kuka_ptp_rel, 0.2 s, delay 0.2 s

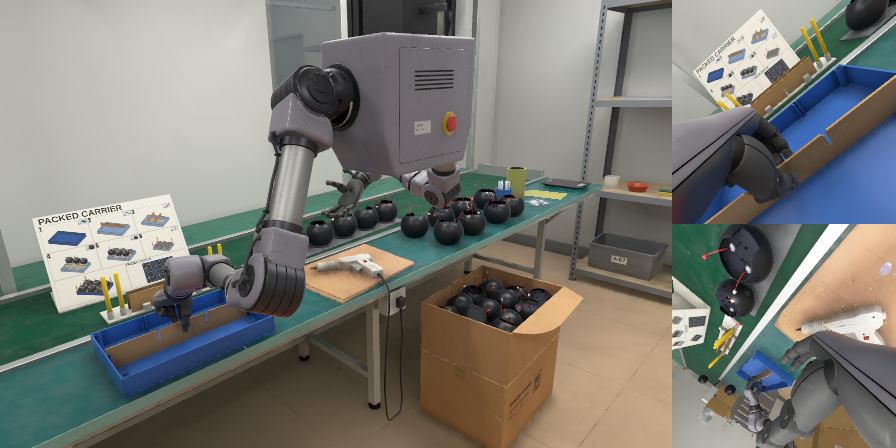R joints 16 25 95 90 -100 107, 477 -184 247, -6 98 18, 0 18 -98, 88, tips 15 -5 124, 25 98 125, 5 98 126, -15 98 122, -38 95 107. L joints -24 29 108 21 -39 8, 382 393 51, 11 -1 -99, -99 7 -12, 16, tips 15 -31 124, 22 -62 126, 5 -62 125, -11 -40 64, -27 -37 57. Torso joints 540. Base. Camera -640 746 605, 72 -62 -29, -66 -75 -4

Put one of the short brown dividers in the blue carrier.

R: PTP_REL {A1 -0.02, A2 -0.08, A3 -0.03, A4 -0.07, A5 0.01, A6 -0.04}
R: GRIP(88.1)
L: PTP_REL {A1 -0.46, A2 1.22, A3 1.63, A4 -0.16, A5 -0.94, A6 1.58}
